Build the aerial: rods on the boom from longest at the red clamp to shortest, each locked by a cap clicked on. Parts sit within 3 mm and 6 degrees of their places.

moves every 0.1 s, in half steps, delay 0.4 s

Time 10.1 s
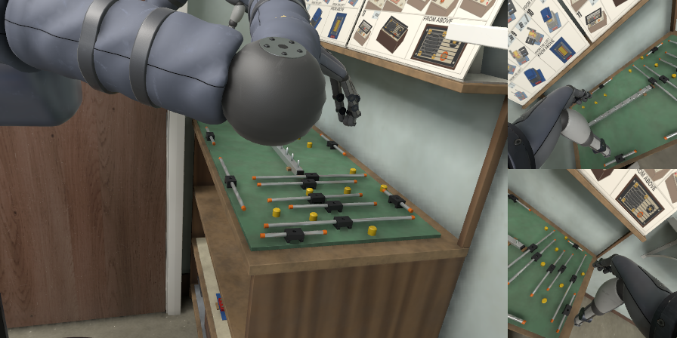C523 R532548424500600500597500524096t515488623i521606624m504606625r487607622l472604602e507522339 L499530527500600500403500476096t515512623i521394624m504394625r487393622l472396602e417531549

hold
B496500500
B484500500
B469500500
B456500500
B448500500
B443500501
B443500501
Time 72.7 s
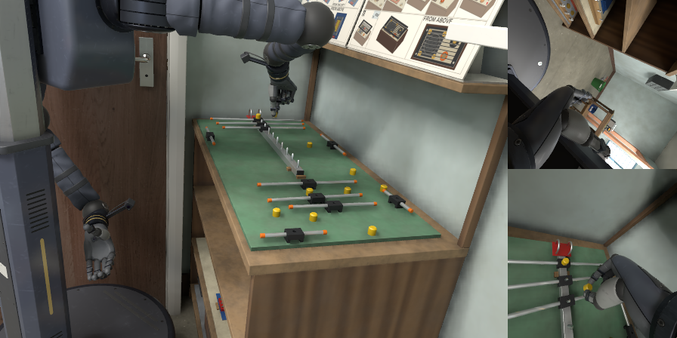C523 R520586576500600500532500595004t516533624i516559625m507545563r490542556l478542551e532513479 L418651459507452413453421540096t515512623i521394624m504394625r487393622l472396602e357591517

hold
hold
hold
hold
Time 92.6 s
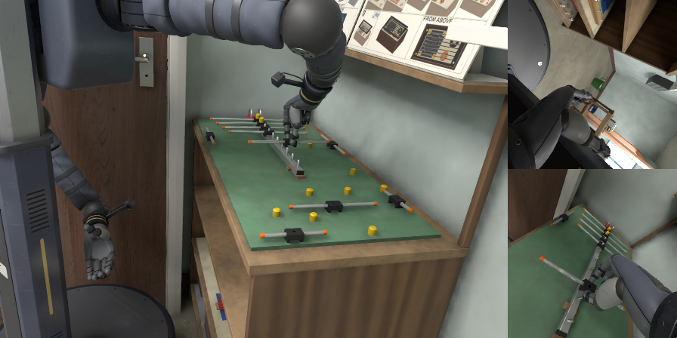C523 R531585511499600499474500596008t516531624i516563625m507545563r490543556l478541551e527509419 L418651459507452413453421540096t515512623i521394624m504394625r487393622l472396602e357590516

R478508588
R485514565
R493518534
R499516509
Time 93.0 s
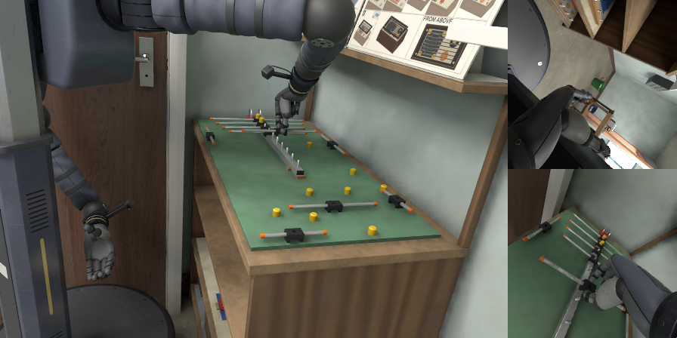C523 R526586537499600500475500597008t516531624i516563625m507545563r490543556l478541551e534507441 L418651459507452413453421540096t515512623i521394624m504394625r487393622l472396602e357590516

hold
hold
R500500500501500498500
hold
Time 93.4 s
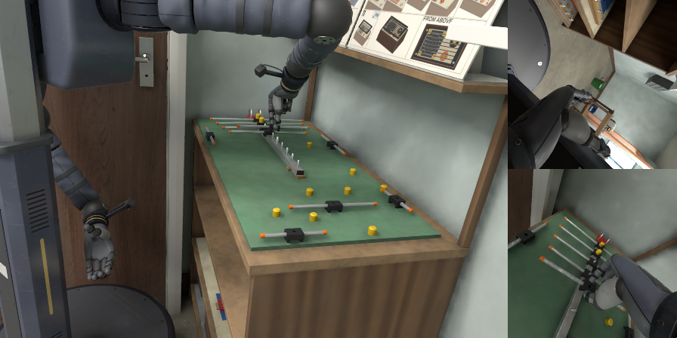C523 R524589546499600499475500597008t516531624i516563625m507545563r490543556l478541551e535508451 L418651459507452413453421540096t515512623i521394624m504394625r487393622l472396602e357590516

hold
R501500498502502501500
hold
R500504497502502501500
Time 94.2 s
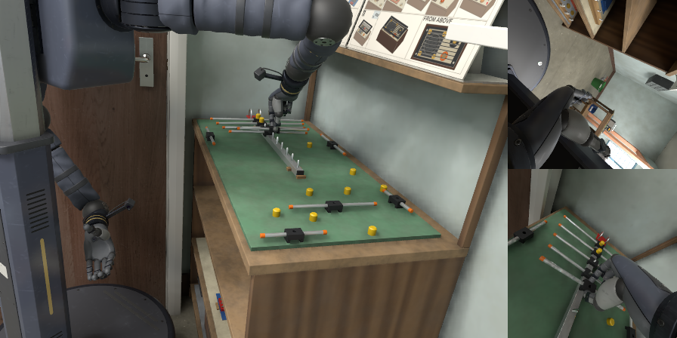C523 R524590546499600501476498597008t516531624i516563625m507545563r490543556l478541551e535508450 L418651459507452413453421540096t515512623i521394624m504394625r487393622l472396602e357590516

R500508500
R500508500
R500508500
R500510500
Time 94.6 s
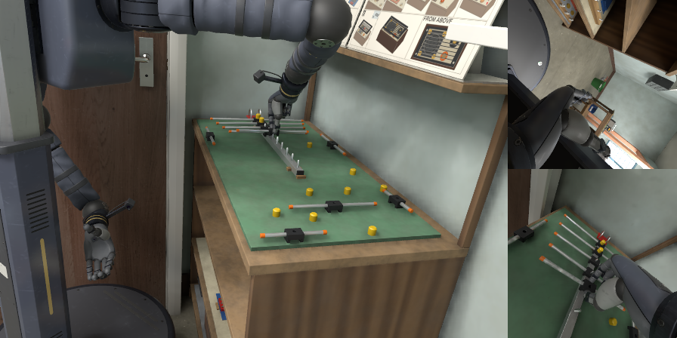C523 R524592545499600501476498597008t516531624i516563625m507545563r490543556l478541551e535509451 L418651459507452413453421540096t515512623i521394624m504394625r487393622l472396602e357590516

R500510500e500498503
R500510500e500498503
R499508502e500498503
R497506500
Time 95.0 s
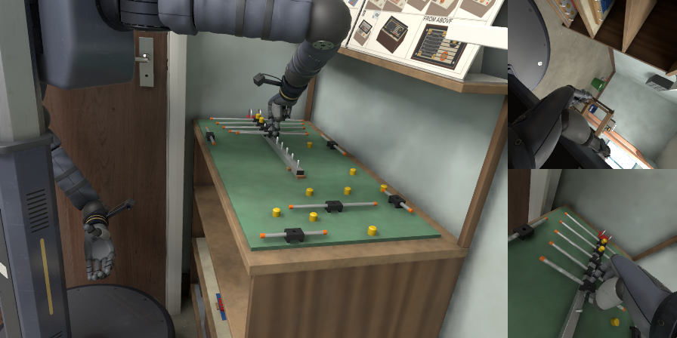C523 R524593546499600501476498597008t516531624i516563625m507545563r490543556l478541551e535510451 L418651459507452413453421540096t515512623i521394624m504394625r487393622l472396602e357590516

R500502500
hold
hold
hold
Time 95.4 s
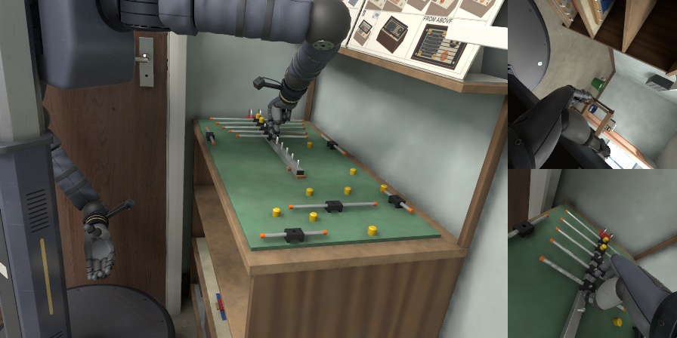C523 R524596546499600501476498597008t516531624i516563625m507545563r490543556l478541551e535510452 L418651459507452413453421540096t515512623i521394624m504394625r487393622l472396602e357591517

hold
hold
R498502499
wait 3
R501500498t501507498i501493498
Rt500499500i500499500
R500500500t500498500i500501500
Rt500497500i500502500
R500494500t500497500i500503500
R500488500i500503500
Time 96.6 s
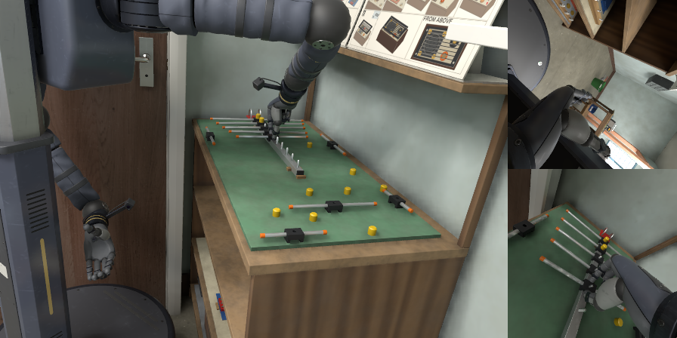C523 R524596545499600501476498597008t516531624i516563625m507545563r490543556l478541551e535510452 L418651459507452413453421540096t515512623i521394624m504394625r487393622l472396602e357590516

R500476500m500500501
R502464501t500498500i500502500m500499505r500499502l501498502
R513458502500510500500m500499506r500498506l501498505
R526462502500522500500t500498501m500500506r500498504l500499504
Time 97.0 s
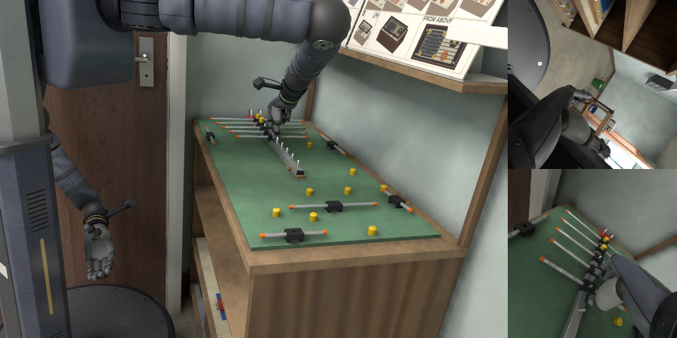C523 R524594545499600501476499597014t515527624i516567625m507545563r490543556l478541551e535510452 L418651459507452413453421540096t515512623i521394624m504394625r487393622l472396602e357590516

R534474500500530500500m499500506r500498506l500500503
R539490501500534500500m499499505r500499505l500501503
R543498502498536499500e500490500
R545500503498538499500m500500502r500500502l500500502e500490500
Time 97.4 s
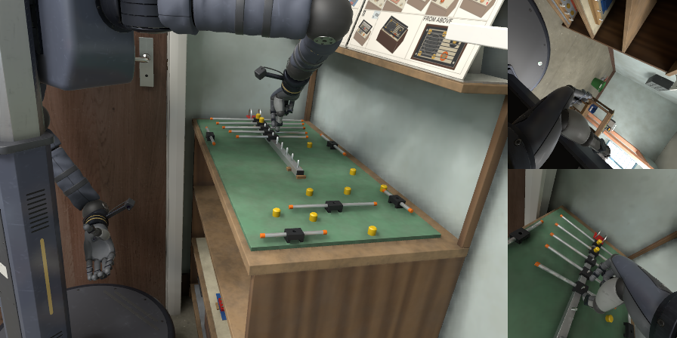C523 R527587545499600502484498599016t515525624i516569625m507544569r490541560l479539555e535506449 L418651459507452413453421540096t515512623i521394624m504394625r487393622l472396602e357590517

R543500502500538500500r500500501e500494500
R542500500500536500500r500500501l500500501
R540498502500536500500l501500501
R540500502498536499500
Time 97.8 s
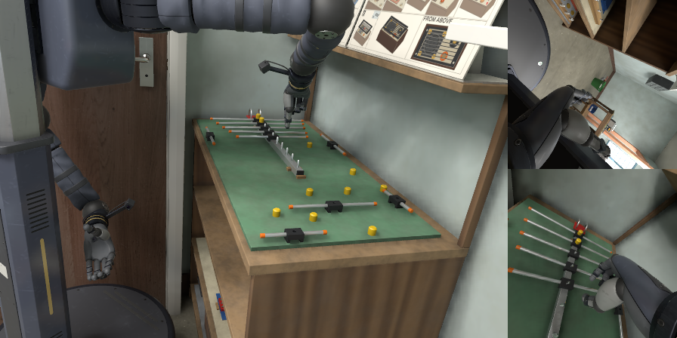C523 R537585546500600501514499599017t515524625i516569625m506543574r490540565l478540558e535504448 L418651459507452413453421540096t515512623i521394624m504394625r487393622l472396602e357590516

R543502502498536499500
R540506502500536500500l500499501
R533520502500530500500
R524534500500522500500
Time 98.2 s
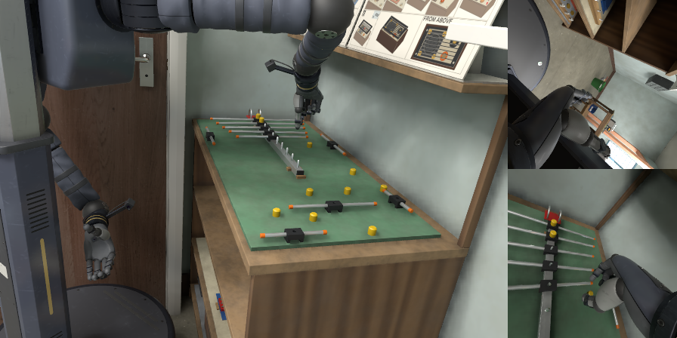C523 R546585546500600501540499591017t515524625i516569625m506544574r490540566l479540559e535505449 L418651459507452413453421540096t515512623i521394624m504394625r487393622l472396602e357590516

R514534501500512500500
R504526501
R500514500
R498504499
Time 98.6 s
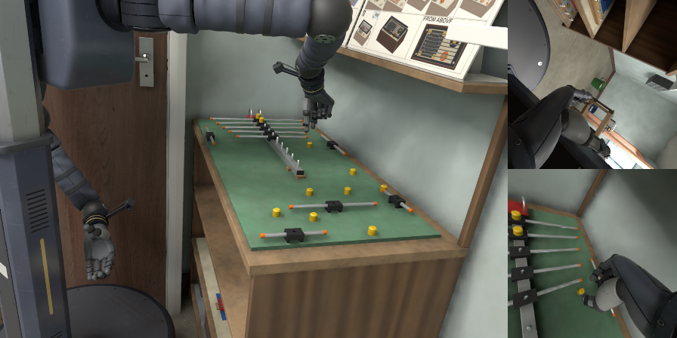C523 R553589546500600501557500582017t515524625i516569625m506544574r490540566l479539560e535508452 L418651459507452413453421540096t515512623i521394624m504394625r487393622l472396602e357590516

hold
hold
R498518499498500499500t500505500i500496500e500500510
R498534499t500506500i500495500
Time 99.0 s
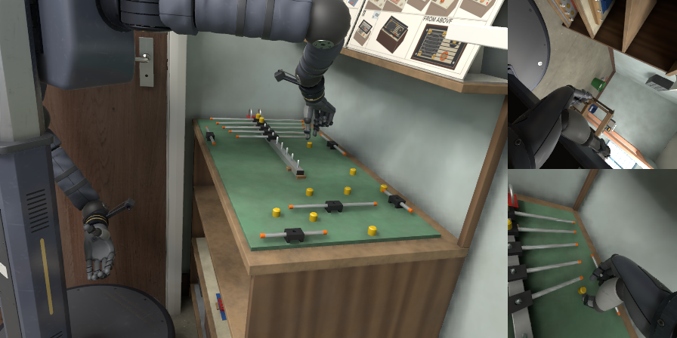C523 R553593546500600501558500581017t515524625i516569625m506544574r490540566l479539560e535510453 L418651459507452413453421540096t515512623i521394624m504394625r487393622l472396602e357590516

R500532500t500506500
R500522500t500505500i500495500
R500510500t500505500i500495500
R498504499t500505500i500495500
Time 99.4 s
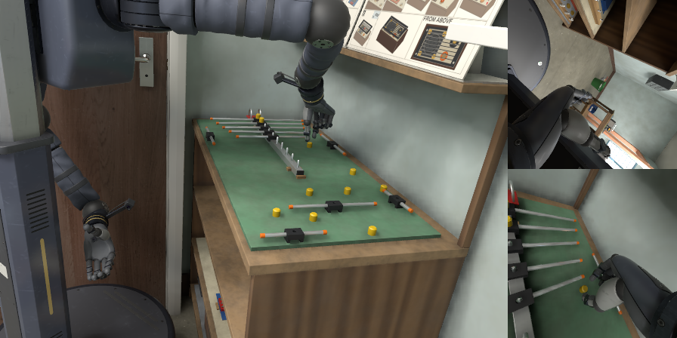C523 R553598546500600500558500581011t515529625i516565626m506544574r490540566l479539560e535510455 L418651459507452413453421540096t515512623i521394624m504394625r487393622l472396602e357590516

Rt499505500i500494500
R500498500t500504498i500496498
R500486500t501508497i501492497m500500498r500500498l501501498
R499470502t502512495i502489495m500500497r500500497
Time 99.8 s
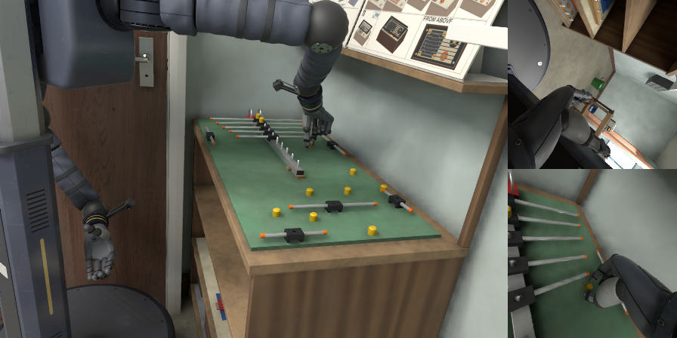C523 R553600546500600500558500581004t515533625i516561626m506544574r490540566l479539560e535512456 L418651459507452413453421540096t515512623i521394624m504394625r487393622l472396602e357590516

R491446506500498500500r500500497l501500497
R478434514499494502500i502489497m500500497r500500497l501500497
R456446527499488502500t501511497m500500497r500500497e500472507
R436468540500482500500m500500497r500500497l500500498e500482524
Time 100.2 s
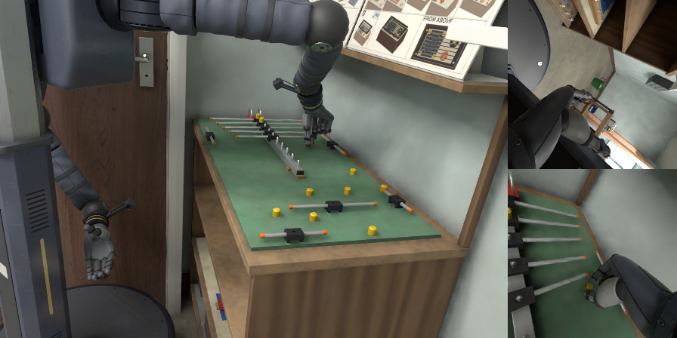C523 R553595546500600500558500581003t515534624i516560625m506544572r490540564l479540558e535511454 L418651459507452413453421540096t515512623i521394624m504394625r487393622l472396602e357590516

R426488548500478500500m500500497r500500497l500500498e499492536
R422496550500476500500e498496548
R420500549500476500500m500500497r500501497l500501498e495496551
R423502548502478501500
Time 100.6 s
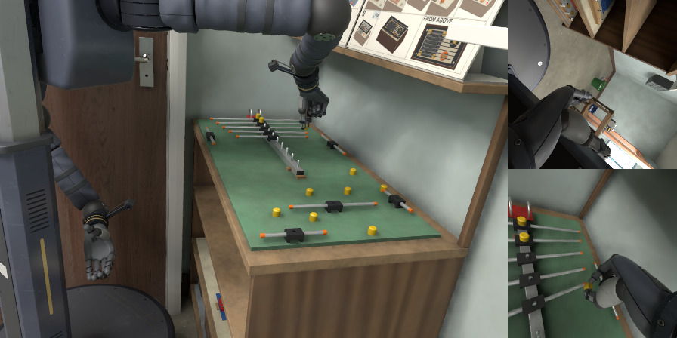C523 R542585553500600500549500587003t515534624i516560626m506544569r490540561l479539555e535506456 L418651459507452413453421540096t515512623i521394624m504394625r487393622l472396602e357590516

R431506541502480501500m500500497l500501498
R441510537500482500500
R464516523500490500500m500501498r499501499l500501499
R483516510502496501500
